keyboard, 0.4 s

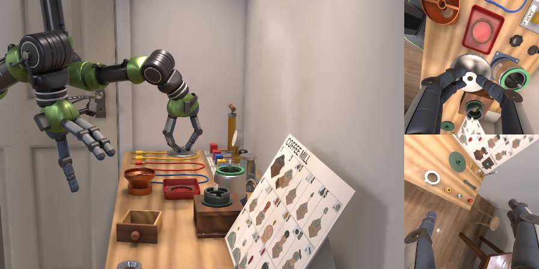R -214 296 991, 52 77 -37, 53 -63 -57, 126, tips 0 -75 146, 12 74 147, -12 74 147. L -52 377 1489, -1 100 0, 94 1 34, 13, tips 0 15 144, 12 -16 146, -12 -15 146. Base. Camera 551, 0 22 97, 100 -1 0

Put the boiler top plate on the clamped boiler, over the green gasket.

L> d87 w6 x13
